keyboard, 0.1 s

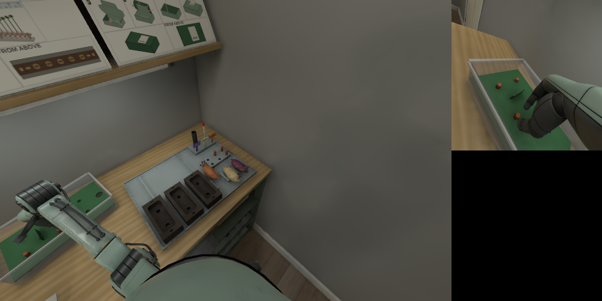R -646 660 257, -2 100 3, -98 -2 18, 12, tips 19 34 149, 21 78 150, 8 53 87, -13 49 79. Base. Camera 748, 0 71 70, 100 0 0

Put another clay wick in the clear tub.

> d16 r10 w11 e1 middle 0 0 1
